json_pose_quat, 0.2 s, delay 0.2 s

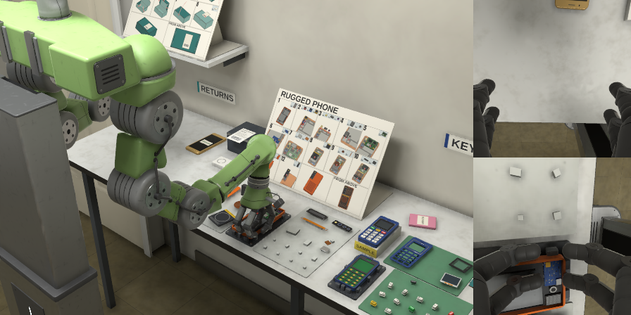R 422 -183 22, -19 -4 -98, -98 0 19, 21, tips 18 -19 130, 18 19 130, -18 19 130, -18 -19 130. L 532 357 164, 0 0 -100, 0 -100 0, 126, tips 18 74 147, 18 -74 147, -18 -74 147, -18 74 147. Base. Camera -617 -1088 1077, 63 59 -50, 66 -75 -3
{"right": {"position": [0.422, -0.183, 0.022], "rotation": [0.081, 0.707, -0.701, -0.055], "gripper": 0.021, "thumb": [0.018, -0.019, 0.130], "index": [0.018, 0.019, 0.130], "middle": [-0.018, 0.019, 0.130], "ring": [-0.018, -0.019, 0.130]}, "left": {"position": [0.532, 0.357, 0.164], "rotation": [0.000, 1.000, 0.000, -0.001], "gripper": 0.126, "thumb": [0.018, 0.074, 0.147], "index": [0.018, -0.074, 0.147], "middle": [-0.018, -0.074, 0.147], "ring": [-0.018, 0.074, 0.147]}, "base": [0.000, 0.000, 0.000]}

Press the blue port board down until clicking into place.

{"right": {"position": [0.422, -0.183, 0.042], "gripper": 0.031, "thumb": [0.018, -0.023, 0.131], "index": [0.018, 0.024, 0.130], "middle": [-0.018, 0.024, 0.130], "ring": [-0.018, -0.024, 0.130]}}
